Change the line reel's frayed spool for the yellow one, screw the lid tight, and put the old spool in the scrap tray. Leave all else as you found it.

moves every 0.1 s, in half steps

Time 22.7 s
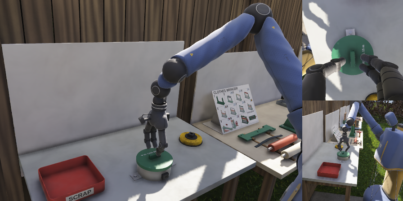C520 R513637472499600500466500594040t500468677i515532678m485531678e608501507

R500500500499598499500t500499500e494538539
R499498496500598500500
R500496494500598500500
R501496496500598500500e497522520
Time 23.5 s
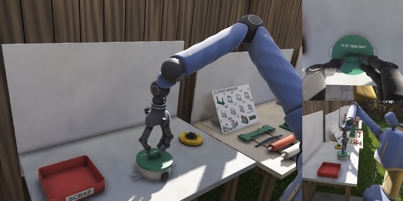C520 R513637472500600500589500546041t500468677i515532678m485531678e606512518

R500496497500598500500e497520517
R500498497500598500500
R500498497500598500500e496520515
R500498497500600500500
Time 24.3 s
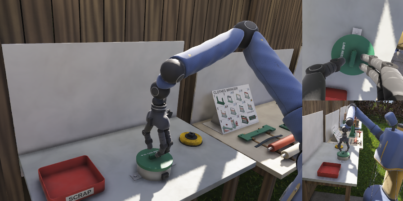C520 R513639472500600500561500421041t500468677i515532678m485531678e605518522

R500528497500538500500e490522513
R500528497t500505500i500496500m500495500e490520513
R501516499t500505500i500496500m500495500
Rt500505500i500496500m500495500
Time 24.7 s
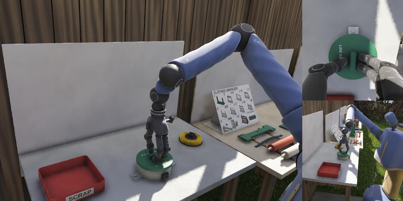C520 R513644472500600500553500415029t500474677i515527678m485525678e603521524

Rt500505500i500496500m500495500
Rt500505500i500496500m500495500
R500498497t500505500i500496500m500495500
Rt500505500i500496500m500495500
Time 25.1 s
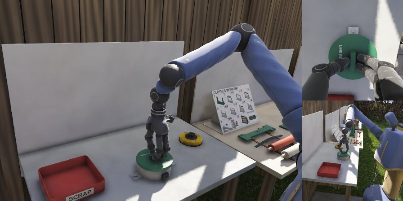C520 R513644472500600500553500415017t500480677i515522678m485519678e603521524

Rt500505500i500496500m500495500
Rt500505500i500496500m500499500
Rt500499500i500496501
Ri500496500m500500499
Rt500504499i500499500m500497499
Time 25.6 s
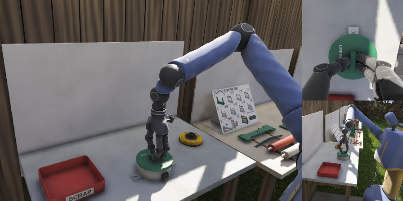C520 R513644472500600500553500415014t500481677i515518679m485518678e603521524

Rt500515494i500493496m500489496
R500498497500494500500t500524489i500486493m500483493
R500498497500472500500t500527487i500481492m500479492
R500496497500448500500m500480492
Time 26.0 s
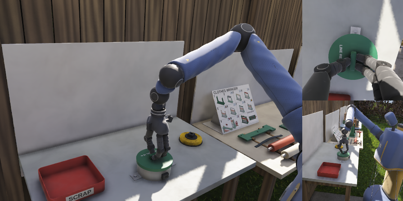C520 R513644472500600500564500423010t500485676i515517677m485516678e603521524

R501496496500424500500e503486489
R501496496501408501500
R501494496501402501500
R500494497501402499500e500482486
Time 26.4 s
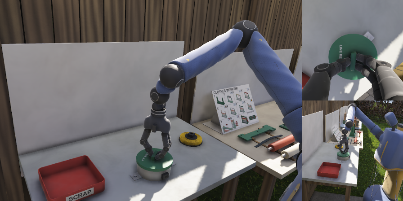C520 R513644472500600500598500479010t500484676i515517677m485516678e604518522

R500494497501400499500
R500494497501400501500e503478483
R501494499501402501500
R501494499501402501500
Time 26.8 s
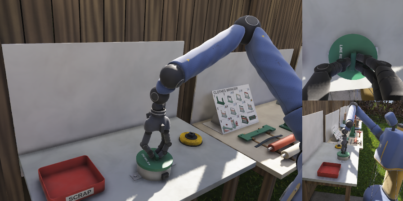C520 R513644472500600500587500549010t500485676i515517678m485516678e604513517

R501494499500400500500e503482483
R501494499500400500500
R499494499501402501500
R500494500501402501500e503480480
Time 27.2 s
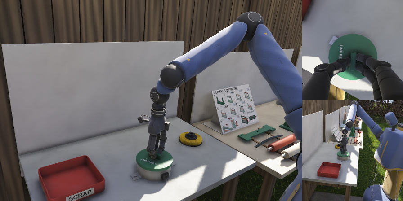C520 R513643472500600500533500595010t500484676i515517678m485516678e604509514

R499492499500402500500
R499492499501400499500
R499492499501400501500e502478479
R499492499501402501500e503476477
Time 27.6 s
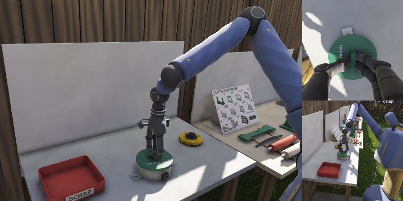C520 R513643472500600500461500592010t500484677i515517678m485516678e605504509

R499492499501412501500e503482480
R499492499500436500500e502490487
R497492497500456500500e499472465
R499496496500468500500e495450432
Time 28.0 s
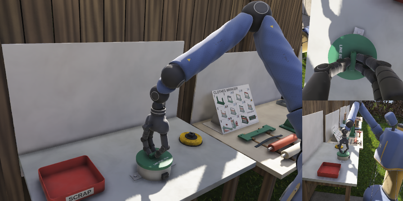C520 R513643472500600500426500567010t500484676i515517678m485516678e605499503

hold
R500496497501496501500e500488483
Ri500480491
hold
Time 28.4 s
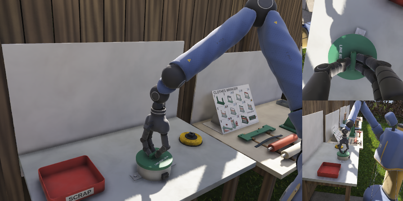C520 R513643472500600500423500563009t500485676i515517678m485516678e605494496

R500492497500500500500
R500480497
R494470506500506500500
R481468524500522500500e507518530
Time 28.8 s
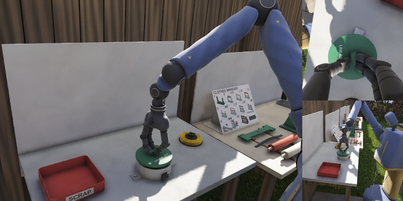C520 R512638473500600500425500566009t500485676i515517678m485516678e606493495

R464476549500540500500e494534545
R448490573500556500500e481558563
R441500582500566500500e469564560
R438504585500570500500e465566556
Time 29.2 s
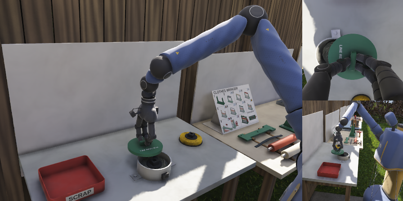C520 R501637489500600499459501591009t500485676i515517678m485516678e603503507

R438504585501570501500e461570552
R438510585501568501500e458576552
R446526577501560501500e458584552
R462554553503542500500e460578545
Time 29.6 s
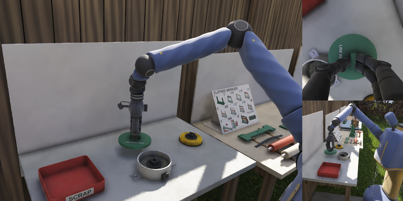C520 R489642507500600499503501600009t500485676i515517678m485516678e596518517

R480574528503524500500e465570536
R490566507501510501500e477564534
R499550499e488558534
R501530496e491540522
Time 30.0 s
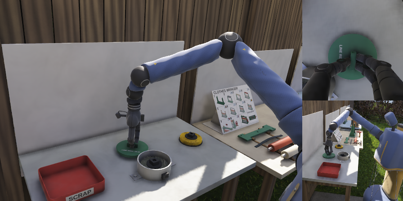C520 R487656509500600500511500599009t500485676i515517678m485516678e591531524

R501518496
R499506496501500501500
R500502497
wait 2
R500500497t500515493i500488495m500488495
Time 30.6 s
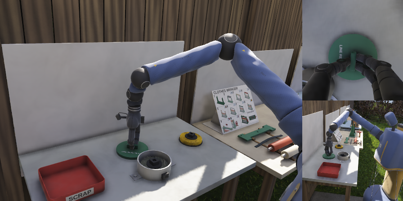C520 R487657509500600500511500599011t500484677i515518678m485517678e590533526

R500498497t500503499i500498499m500498499
Rt500499500i500501500m500501500
R500496497t500498500i500502500m500502500
R501488496t500497500i500503500m500503500
R501474496t500493500i500506500m500506500
R501448496t500484500i500514500m500514500
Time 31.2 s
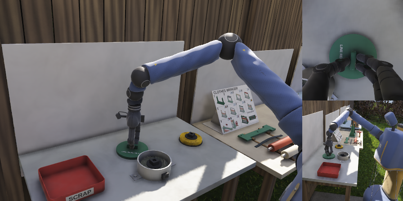C520 R487655509499600500511500599018t500480677i515521678m485521678e591532525

R503428494500502500500t500481500i500518500m500517500
R514424480500512500500i500513500
R528434459500526497500
R542458437500540497500
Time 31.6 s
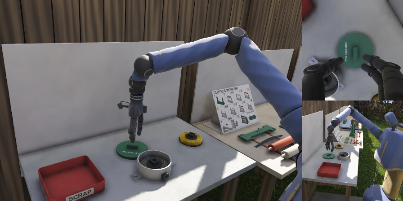C520 R490640505499600500520500598053t500462677i515537678m485537678e596525523

R552482422500550500500e525496512
R558496416500556500500e527502516
R559496415499556499500e520506514
R559496415499556499500e515508513
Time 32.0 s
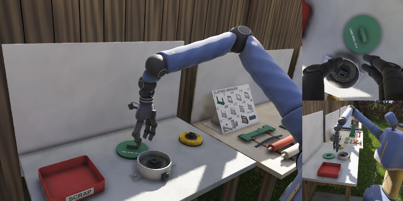C520 R501638489499600501555500583054t500461677i515538678m485537678e602524525

R555496416499554499500e511508512
R548502426499548499500e506510509
R539512443499538499500e500512508
R523518466499522499500
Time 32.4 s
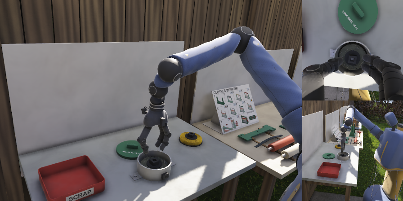C520 R512639474499600501581500559054t500461677i515538678m485537678e603525527

R509518483
R502514493499502499500
hold
hold
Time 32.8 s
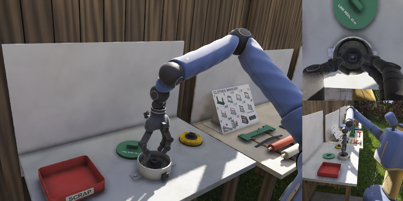C520 R513642472500600501583500556054t500461677i515538678m485537678e602527527

hold
R501508499
R501518499
R501530499
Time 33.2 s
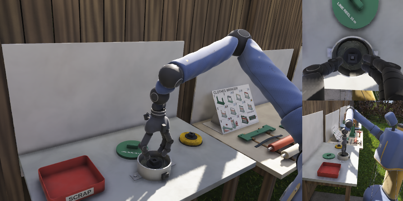C520 R513645472500600500583500556054t500461677i515538678m485537678e602528528

R500534497499498501500t500505500i500496500m500496500
R501532496i500495500m500495500
R503522497500500500500t500506500m500495500
R500510497t500506500i500495500m500495500
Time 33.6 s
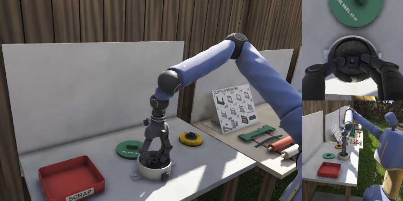C520 R513651472500600500583500556044t500466677i515533678m485533678e600532530

Rt500506500i500495500m500495500
Rt500506500i500495500m500495500
Rt500506500i500495500m500495500
Rt500506500i500495500m500495500
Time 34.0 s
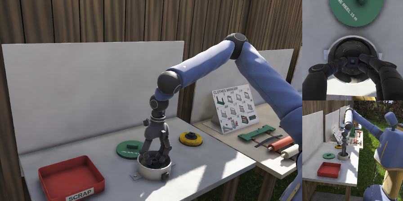C520 R513651472500600500583500556031t500474677i515528678m485527678e599532530

Rt500506500i500495500m500495500
Rt500500499i500495500m500499500
Rt500506498i500497499m500496499
Rt500516494i500489496m500488496
Rt500526489i500483493m500482493
Rt500527488i500481493m500480493
Rm500480493
R501494499
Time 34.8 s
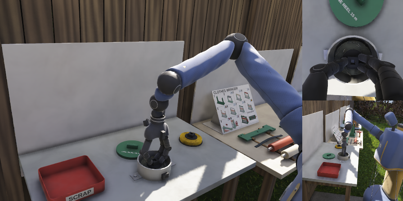C520 R513651472500600500583500556026t500476676i515525677m485525678e599532530

R501484499
R501470499
R503452497e517474492
R503436497e521466488
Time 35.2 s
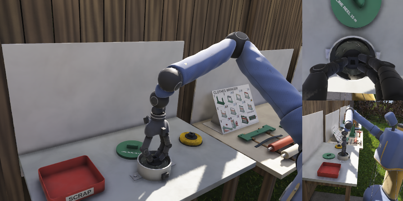C520 R513647472500600500583500556026t500476676i515525678m485525678e601530529

R507424499e529454481
R515426504e543438472
R546446516e567452491
R579472530e586484520
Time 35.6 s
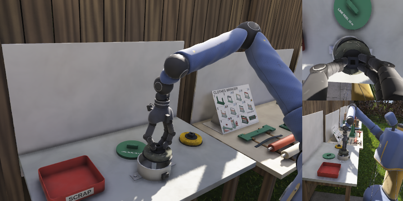C520 R517633474499600500583500556025t500477676i515525678m485525678e611518525

R598490538e598508538
R600498540e600516540
R598502538e598520536
R597500537e601522533
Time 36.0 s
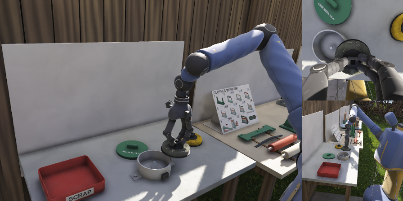C520 R538633483499600500583501556025t500477676i515525677m485525678e633521533

R598500536e604526530
R598504536e603532529
R591522534e591542528
R577542531e573548530
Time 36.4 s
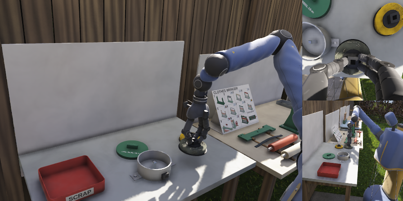C520 R559635491499600499583501556025t500477676i515525677m485525678e655527539

R548562518e535548527
R521572505e498542524
R503562497e484532518
R500540497
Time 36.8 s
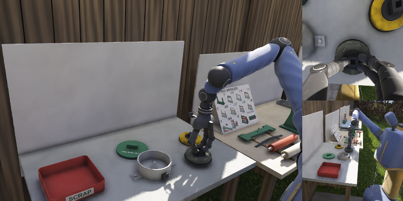C520 R565649493500600499583500556025t500477676i515525678m485525678e657535544

R503524497
R503516497
R500506497
hold
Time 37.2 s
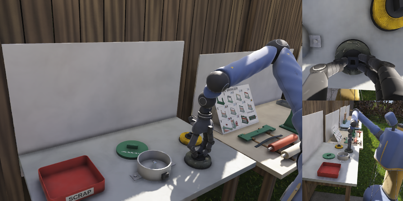C520 R565653493500600500583500556025t500477676i515525677m485525678e656537545

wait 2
Rt500519492i500485495m500485495
R500496497t500507498i500495499m500495499
Rt500499500i500501500m500501500
R500494497t500498500i500502500m500502500
R500484497t500497500i500503500m500503500
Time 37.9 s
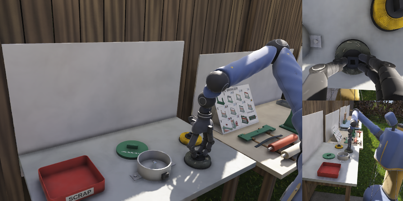C520 R565653493500600500583500556030t500474677i515527678m485527678e656537545

R500470500t500497500i500504500m500504500
R501446510t500487500i500511500m500511500e530484491
R502434525i500509500m500509500e540484489
R500450558t500491500m500507500e545502498
